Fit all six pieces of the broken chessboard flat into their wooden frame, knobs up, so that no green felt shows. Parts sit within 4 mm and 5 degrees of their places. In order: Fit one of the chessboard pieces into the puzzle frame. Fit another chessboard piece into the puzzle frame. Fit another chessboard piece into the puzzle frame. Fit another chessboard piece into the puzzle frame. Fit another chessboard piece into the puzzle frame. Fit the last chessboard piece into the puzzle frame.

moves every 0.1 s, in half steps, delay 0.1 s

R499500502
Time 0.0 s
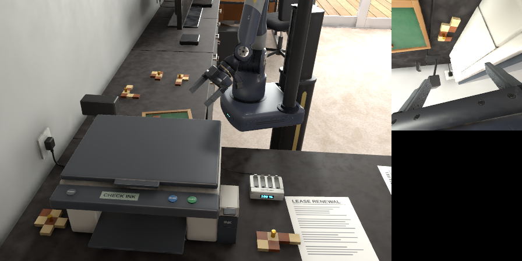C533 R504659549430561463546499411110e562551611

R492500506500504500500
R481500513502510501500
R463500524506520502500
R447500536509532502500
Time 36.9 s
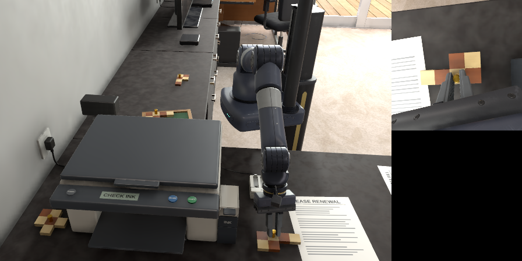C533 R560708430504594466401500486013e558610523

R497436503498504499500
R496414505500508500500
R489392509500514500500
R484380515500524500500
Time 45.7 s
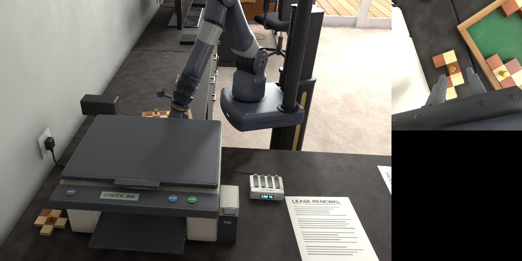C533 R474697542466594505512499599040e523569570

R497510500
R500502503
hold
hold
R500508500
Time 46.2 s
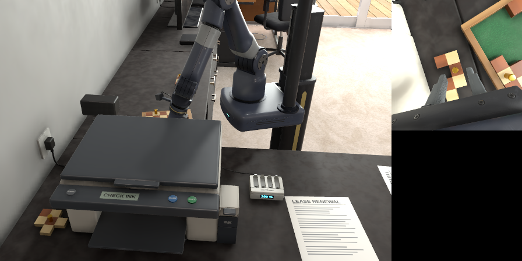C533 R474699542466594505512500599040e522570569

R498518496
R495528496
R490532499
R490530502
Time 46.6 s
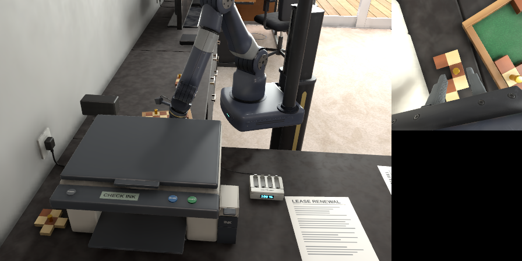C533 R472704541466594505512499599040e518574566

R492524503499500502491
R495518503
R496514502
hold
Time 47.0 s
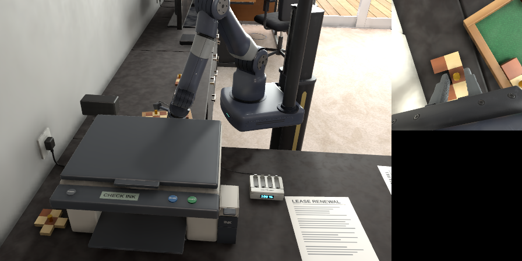C533 R471709541466594504512500599031e515577564

R499500502
hold
hold
R500500503500500500469
hold
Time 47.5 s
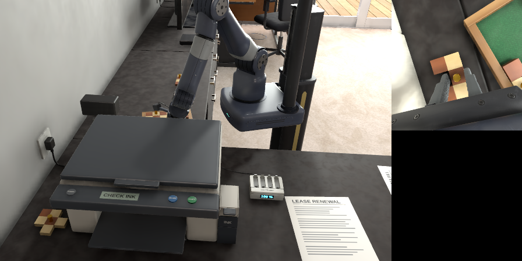C533 R471709542466594504512500599026e515577564

hold
R502498501
hold
hold
hold
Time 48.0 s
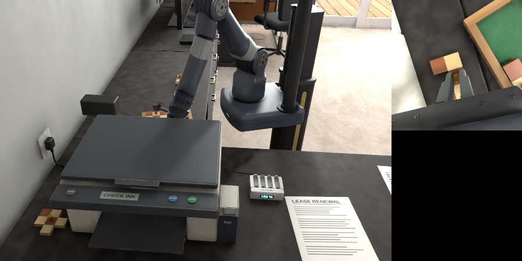C533 R471710541466594505512500599013e515577564

hold
R500484503
R500468503498496499500
R499460504498484499500
R496458507500472500500
R494460510500464500500
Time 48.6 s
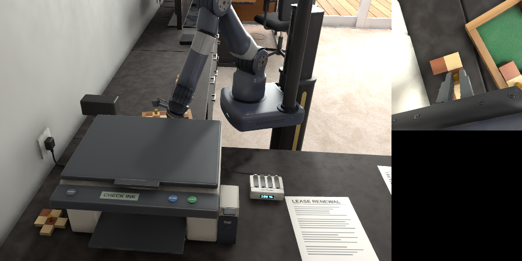C533 R470703542466594501504500600013e518572569

R492466512500460500500
R493474515500462500500
R491478516500466500500
R490482518500470500500
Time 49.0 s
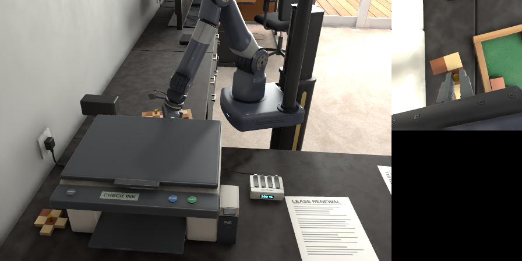C533 R468696544467594492476500597013e520567577

R490486518500472500500
R491490516500472500500
R491490516500474500500
R491492516500474500500
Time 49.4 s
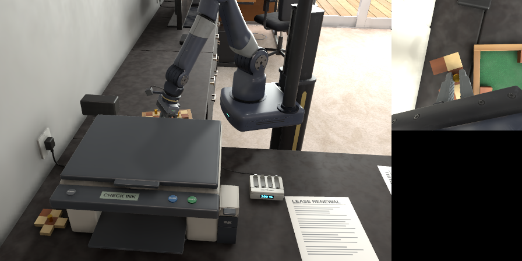C533 R466694548469594485456500590013e519565582

R493494518500474500500
R491494519500474500500
R491494519500474500500
R489496519500472500500
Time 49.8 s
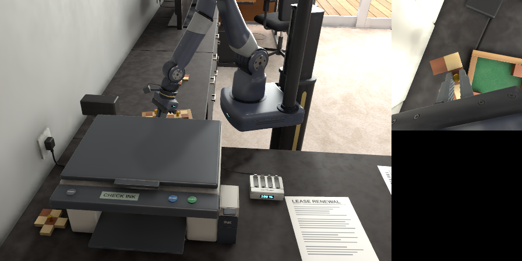C533 R464692552472594479439500580013e518565586

R487496521500468500500
R489498525500466500500
R489500528500462500500
R487500531500456500500
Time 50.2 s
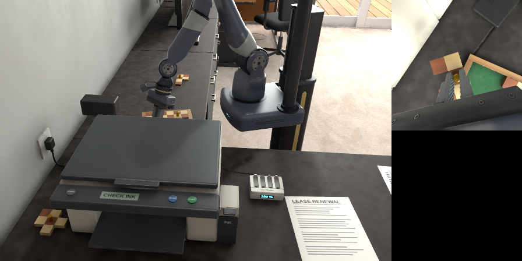C533 R461692556478594473422500563013e515566590

R483498535500452500500
R479498540500446500500
R479500543500442500500
R482506542500444500500
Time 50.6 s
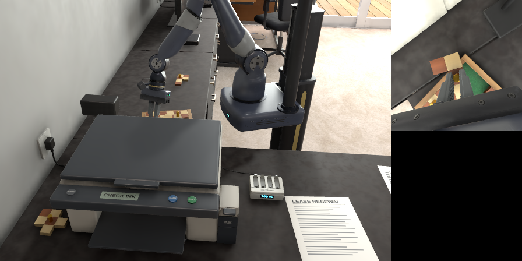C533 R457692564490594467404500529013e509568597

R483512538500450500500
R488524529500460500500
R492534522500470500500
R496534510500484500500
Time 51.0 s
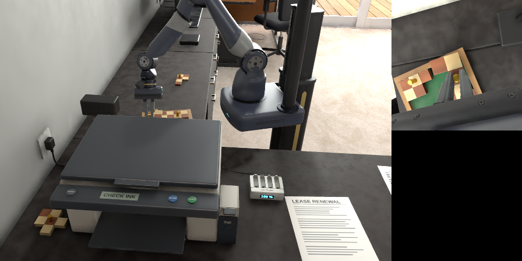C533 R453696571502594465400500494013e501574600

R499528504
R502514501
hold
hold
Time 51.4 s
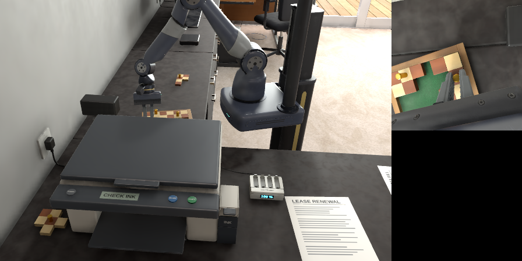C533 R453701572503594466401500490013e498577600

hold
R503500497499500502500
R504504495499500504500
R504504495
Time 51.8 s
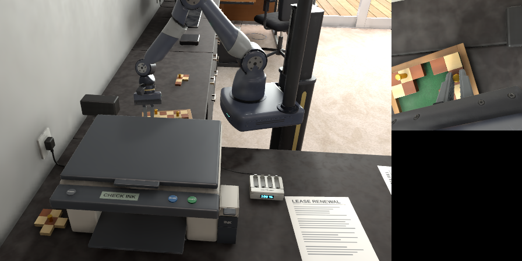C533 R453702572502594465401498490013e498576599

R503504500
R502508501
R502510501
R502510501
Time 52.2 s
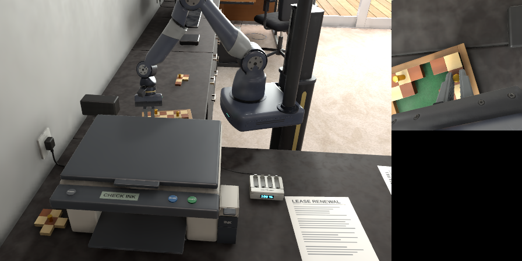C533 R453704571502594465401498490013e497577599

R502508501
R502504501
hold
hold
R497502500
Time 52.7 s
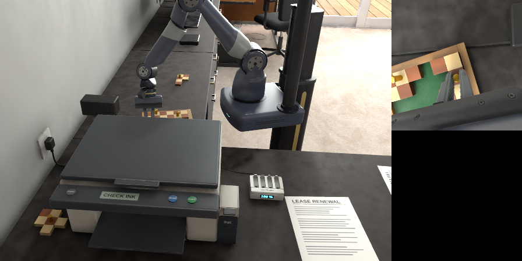C533 R453705571501594465401498490013e496578599

R497506500
R497506500
R500502500
hold
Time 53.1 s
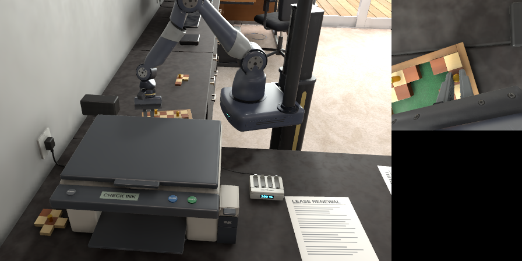C533 R453706571502594465401498490013e495579599

hold
R500500500499500502510
R500500500499500502508
R502500501500500500500
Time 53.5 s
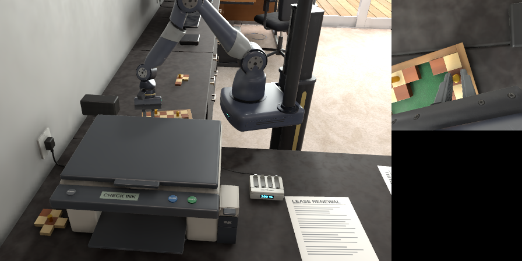C533 R452707571501594465401497490022e495579599

hold
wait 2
R502484501
R502470504
R506458518500502500500
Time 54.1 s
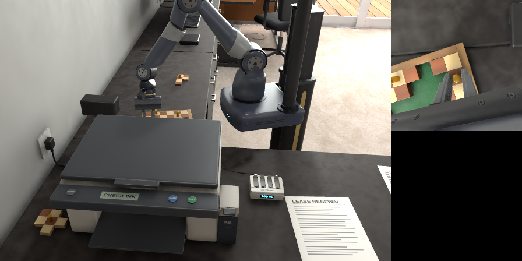C533 R452704571501594465401498490021e497577599

R510454535500504500500
R517464563500510500500
R523478589500518500500
R526490607500526500500
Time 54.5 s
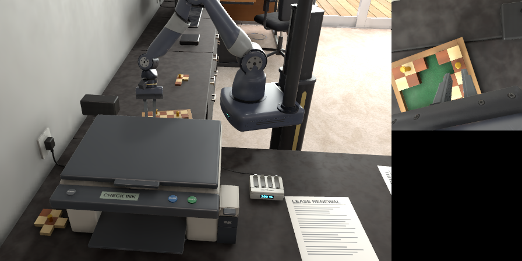C533 R455696582499594465400498496021e504571607

R527496613501532498500
R527498616501534498500
R529500620501536498500
R529500620501534498500
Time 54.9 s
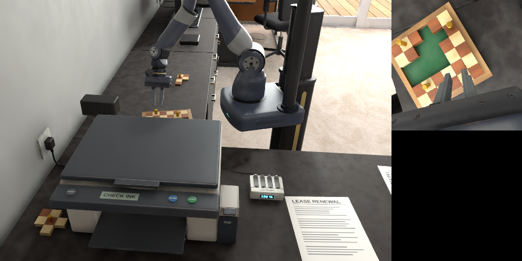C533 R460695607491594466402498520021e509568621

R529500620500534500500
R528500617500534500500
R527500619501536498500
R526500617501536498500
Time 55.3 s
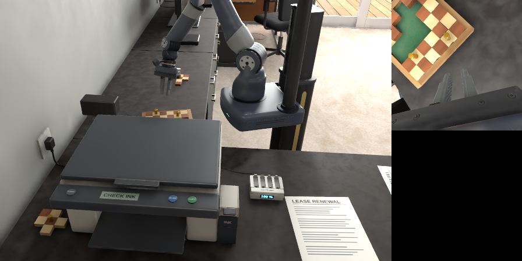C533 R466695634483593469411499545021e515568634

R527500619501536498500
R527502619501534498500
R527502621501536498500
R527500621501536498500
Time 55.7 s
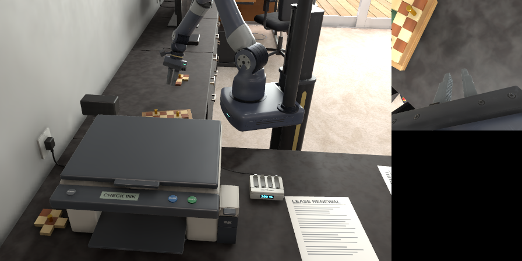C533 R472696660476594474426499567021e521570646

R527500621501534498500
R527500619501534498500
R527500619501534498500
R526500610500530500500
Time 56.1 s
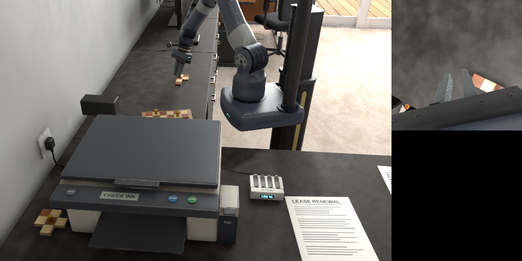C533 R478695687471594482446500584021e526574658

R525502603500526500500
R520502586501516498500
R514504563501508498519
R505512536
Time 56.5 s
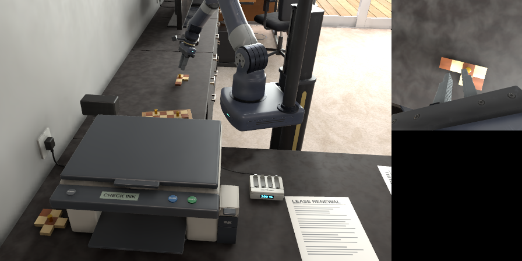C533 R483696708469594486460501592021e530580667

R498518511
hold
hold
R501500498
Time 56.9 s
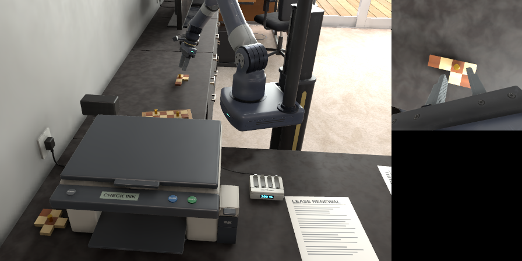C533 R483698711469594486461500592040e529582668

R501500498
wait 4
R500498497
hold
R500500497
hold
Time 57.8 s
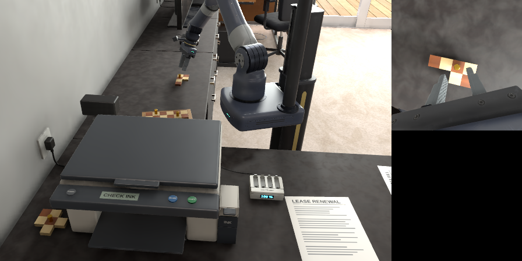C533 R483699711469594486461500592040e529582668

hold
R497508497
R491516498
R487526497
R488532495
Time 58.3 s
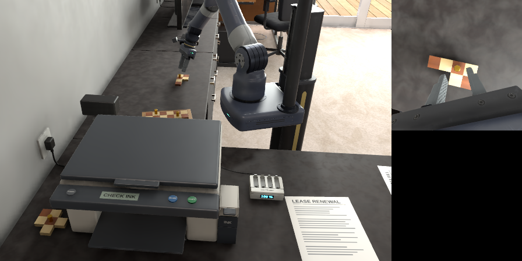C533 R481701711469594486461500592040e527584670

R488532495
R490526496502500501492
R494520495
R495514496
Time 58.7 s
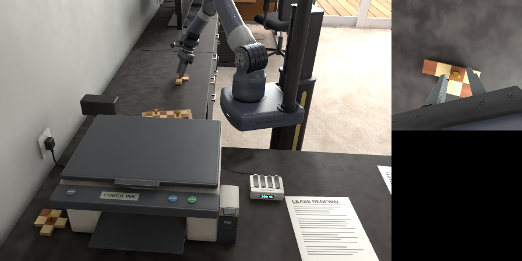C533 R479708710468594487461500592032e525588672

R497506497
hold
hold
hold
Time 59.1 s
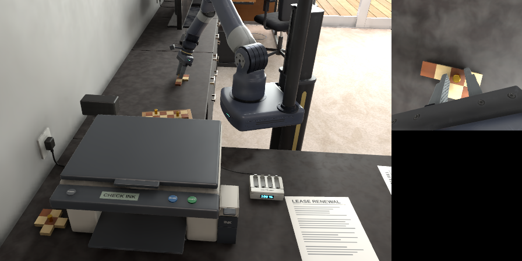C533 R478710710468594487461500592032e524588672

R501498498500500500468
hold
hold
hold
hold
